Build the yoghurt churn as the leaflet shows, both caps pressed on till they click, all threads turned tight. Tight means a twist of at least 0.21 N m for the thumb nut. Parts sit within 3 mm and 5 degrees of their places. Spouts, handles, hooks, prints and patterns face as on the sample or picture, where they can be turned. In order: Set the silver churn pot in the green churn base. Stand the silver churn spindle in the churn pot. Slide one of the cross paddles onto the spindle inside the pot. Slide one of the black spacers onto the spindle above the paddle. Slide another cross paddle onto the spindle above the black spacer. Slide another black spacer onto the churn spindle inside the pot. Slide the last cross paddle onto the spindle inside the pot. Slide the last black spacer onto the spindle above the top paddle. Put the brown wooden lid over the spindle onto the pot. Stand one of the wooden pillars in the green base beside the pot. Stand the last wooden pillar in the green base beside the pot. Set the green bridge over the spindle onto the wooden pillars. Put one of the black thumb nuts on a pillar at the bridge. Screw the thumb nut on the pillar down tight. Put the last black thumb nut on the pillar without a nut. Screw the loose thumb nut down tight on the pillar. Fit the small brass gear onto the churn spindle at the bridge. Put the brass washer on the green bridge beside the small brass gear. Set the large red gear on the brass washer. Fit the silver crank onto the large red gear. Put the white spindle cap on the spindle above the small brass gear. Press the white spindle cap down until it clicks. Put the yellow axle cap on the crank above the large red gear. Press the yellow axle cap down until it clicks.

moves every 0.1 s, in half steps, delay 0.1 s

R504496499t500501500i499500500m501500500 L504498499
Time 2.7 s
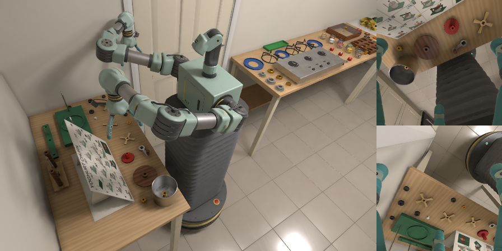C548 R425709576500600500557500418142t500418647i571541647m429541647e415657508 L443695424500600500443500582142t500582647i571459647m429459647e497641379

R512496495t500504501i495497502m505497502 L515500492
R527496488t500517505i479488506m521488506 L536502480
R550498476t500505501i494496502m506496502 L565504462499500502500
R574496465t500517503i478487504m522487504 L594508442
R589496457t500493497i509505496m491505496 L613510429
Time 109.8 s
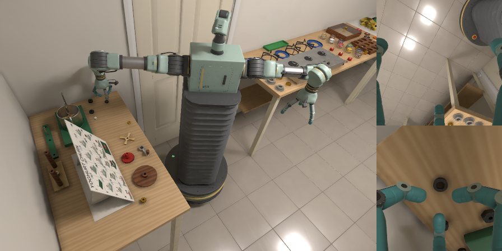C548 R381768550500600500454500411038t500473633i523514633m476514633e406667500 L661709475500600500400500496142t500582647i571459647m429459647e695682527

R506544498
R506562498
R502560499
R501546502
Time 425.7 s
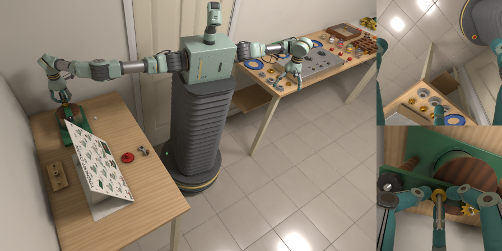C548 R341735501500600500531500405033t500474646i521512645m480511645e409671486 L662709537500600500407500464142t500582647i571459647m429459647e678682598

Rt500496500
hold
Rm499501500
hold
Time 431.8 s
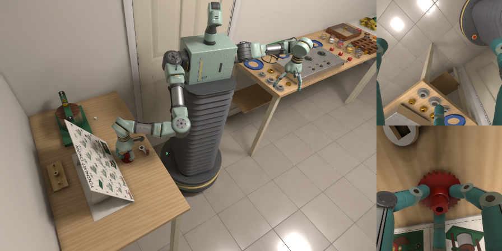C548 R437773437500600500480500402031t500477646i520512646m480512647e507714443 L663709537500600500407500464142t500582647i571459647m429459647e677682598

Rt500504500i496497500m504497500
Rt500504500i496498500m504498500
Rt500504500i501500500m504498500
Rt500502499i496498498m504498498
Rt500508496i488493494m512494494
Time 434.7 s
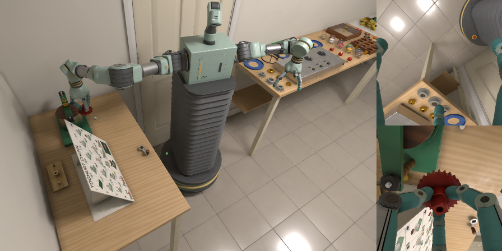C548 R377726480501600500597499524020t500482646i516509646m485508646e442653454 L662709537500600500407500464142t500582647i571459647m429459647e677682598

R405438572500416502500
R407438572500416502500
R411444568500420500500
R418454562500426500500
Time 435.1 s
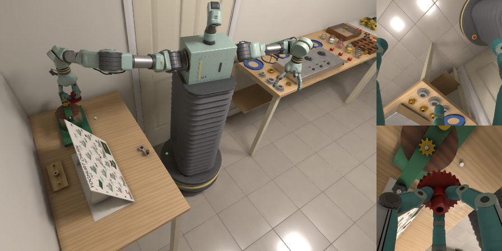C548 R361716492500600500575500566020t500482646i516509646m485508646e428645468 L662709537500600500407500464142t500582647i571459647m429459647e677682598

R430470553500440500500
R441482544500458502500
R460492531500476502500
R477494518
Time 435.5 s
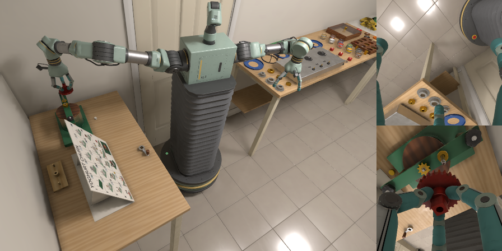C548 R350711500500600500549499587020t500482646i516509646m485508646e418645483 L662709537500600500407500464142t500582647i571459647m429459647e678682598

R491496509
hold
hold
hold
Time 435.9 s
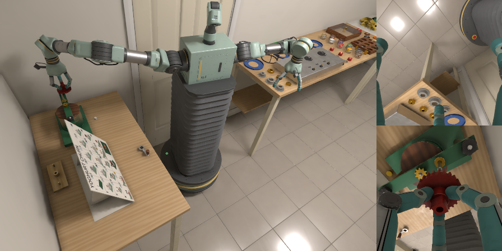C548 R348711501500600501547500588020t500482646i516509646m485508646e416646486 L662709537500600500407500464142t500582647i571459647m429459647e678682598

hold
hold
R504496504
hold
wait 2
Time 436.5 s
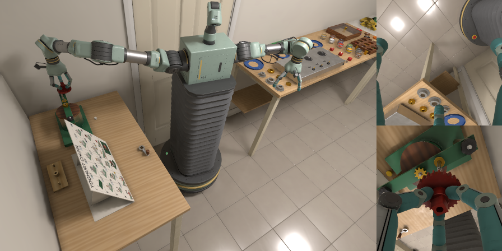C548 R348711502500600500547500588020t500482646i516509646m485508646e416646485 L662709537500600500407500464142t500582647i571459647m429459647e678682598

hold
R474512502e479538513
R452528501e460572527
R452530501e458574529
hold
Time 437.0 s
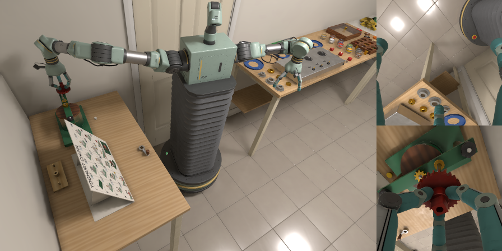C548 R345713501500600501547500588020t500482646i516509646m485508646e413650487 L663709537500600500407500465142t500582647i571459647m429459647e678682598

R492504501
hold
hold
hold
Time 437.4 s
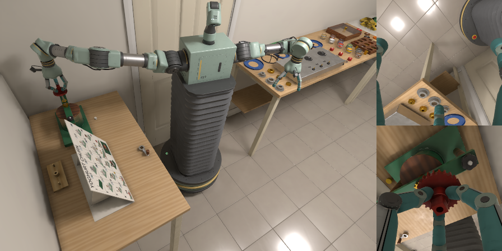C548 R341716501500600500547500588020t500482646i516509646m485508646e411656489 L662709537500600500407500465142t500582647i571459647m429459647e678682598

hold
R498498504
hold
R498500504498500500500e496510502
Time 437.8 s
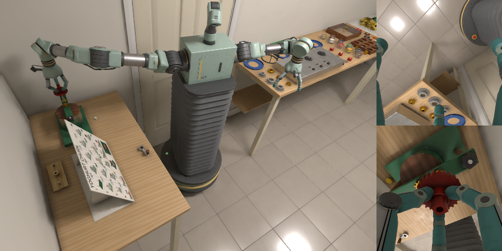C548 R342715501500600500547500588020t500482646i516509646m485508646e411655489 L662709537500600500407500464142t500582647i571459647m429459647e678682598

R500502502e496514498
R502506502
R502508502
R502512504
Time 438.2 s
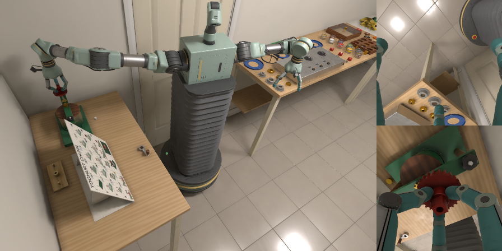C548 R341716501500600500547500588020t500482646i516509646m485508646e410657489 L662709537500600500407500464142t500582647i571459647m429459647e678682598

R500512504
R500512504
R502512502
R502512502
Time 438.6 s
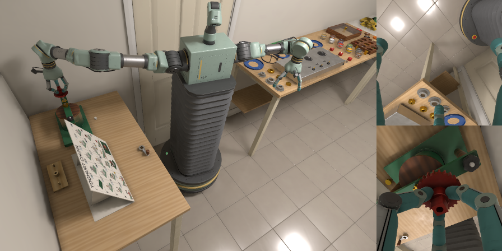C548 R341719501500600500547500588020t500482646i516509646m485508646e410658489 L662709537500600500407500464142t500582647i571459647m429459647e678682598

R502512502
R500510502
R502512504
R502512504
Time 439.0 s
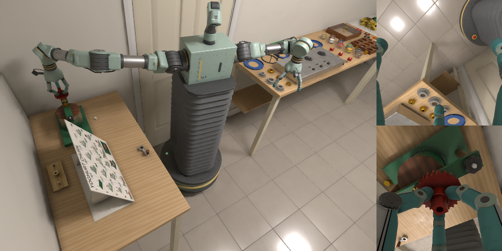C548 R341721501500600500547500588020t500482646i516509646m485508646e410659488 L662709537500600500407500464142t500582647i571459647m429459647e678682598

R502512504
R500510502
R500510502
R500510502
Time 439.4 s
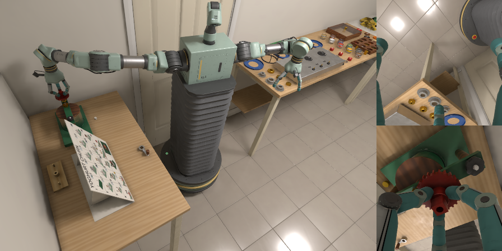C548 R341724501500600500547500588020t500482646i516509646m485508646e410660488 L662709537500600500407500464142t500582647i571459647m429459647e678682598

R502512502
R502512504
R502512504
R502512504
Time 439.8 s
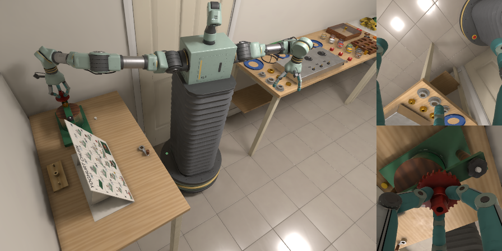C548 R341726501500600500547500588020t500482646i516509646m485508646e410661488 L662709537500600500407500464142t500582647i571459647m429459647e678682598

R502512502
R502512502i480490488m520491489
R500510502
R502512502
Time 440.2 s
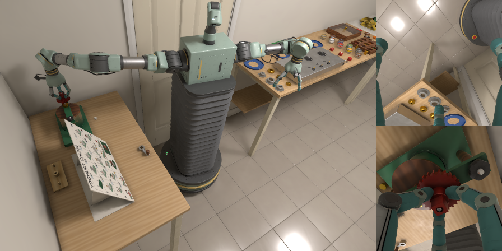C548 R341729501500600500547500588020t500482646i516509646m485508646e410662488 L662709537500600500407500464142t500582647i571459647m429459647e678682598

R502510502
hold
hold
hold
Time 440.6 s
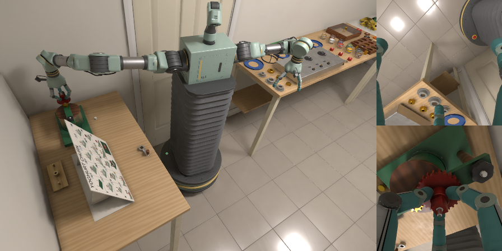C548 R341731501500600500547500588020t500482646i516509646m485509646e409662488 L662709537500600500407500464142t500582647i571459647m429459647e678682598

R500500504t500509496i486493493m513494493
Rt500502499i497498499m503498499
Rt500499500i501500500m499500500
Rt500498500i502501500m498501500
Rt500497500i503502500m497502500
Rt500495500i504503500m495504500
Rt500485500i512507500m487508500
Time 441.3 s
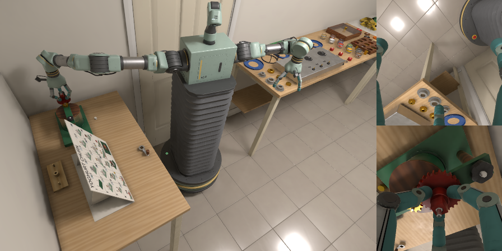C548 R341731501500600500547500588025t500480646i519510646m482510646e409663488 L662709537500600500407500464142t500582647i571459647m429459647e678682598

Rt500480500i517510500m483510500
hold
Rt500491500i509505500m491505500
hold
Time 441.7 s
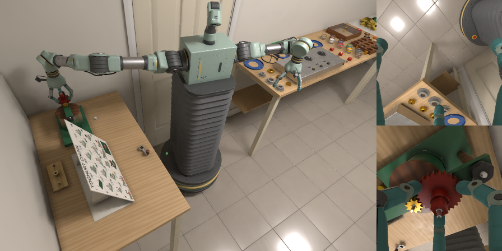C548 R341731501500600500547500588060t500461646i533519647m468519647e409663488 L662709537500600500407500464142t500582647i571459647m429459647e678682598

hold
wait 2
R502490502
R502470502
R502442502500502500500
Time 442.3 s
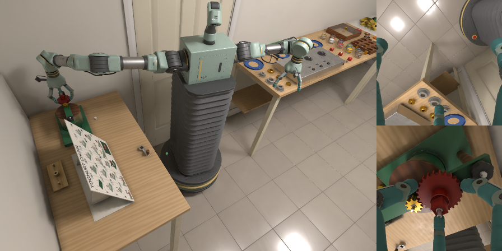C548 R341731501500600500547500588067t500459646i536521646m464521646e409663488 L662709537500600500407500464142t500582647i571459647m429459647e678682598

R504410502500510500500
R512396499500520500500
R533408490500534500500
R556438480500544500500
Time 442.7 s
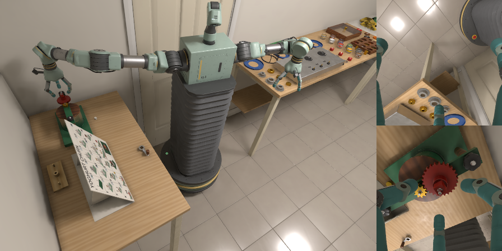C548 R342718501500600500552500585067t500459646i536521646m464521646e410658488 L662709537500600500407500465142t500582647i571459647m429459647e678682598

R582474468500554500500
R603504459500558500500e580476393
R618526452500562498500
R624542452500564498500
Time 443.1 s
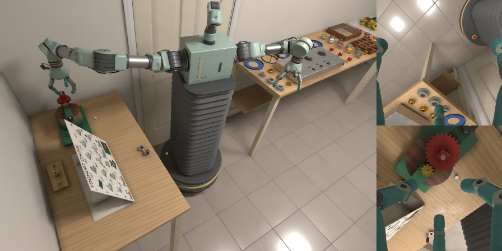C548 R355713496499600500575501566067t500459646i536521646m464521646e420651476 L662709537500600500407500464142t500582647i571459647m429459647e678682598

R624548452500566498500
R625550455500568498500
R623550454500568498500
R626548453500568498500
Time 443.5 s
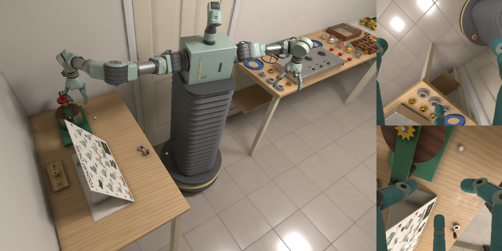C548 R375721487499600500594501534067t500459646i536521646m464521646e435653458 L662709537500600500407500464142t500582647i571459647m429459647e678682598

R624548452500568498500
R624548450500568498500
R624548452500566498500
R622548452500566498500
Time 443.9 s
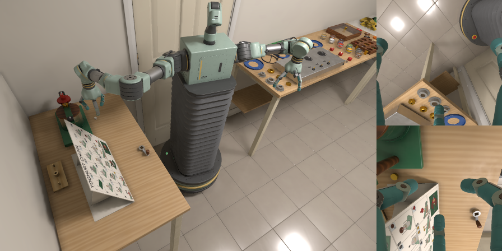C548 R395729479499600500600501496067t500459646i536521646m464521646e453660445 L662709537500600500407500464142t500582647i571459647m429459647e677682598

R620548450500566498500
R614548446500566498500
R607548437498564500500
R599546429498564500500
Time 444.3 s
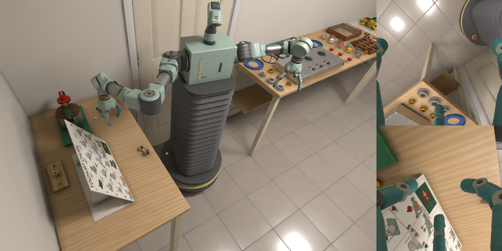C548 R415737470500600500592501460067t500459646i536521646m464521646e473672437 L663709537500600500407500464142t500582647i571459647m429459647e677682598

R593546426500562500500
R595544430500562498500
R600546445500562498500
R607544463498562498500
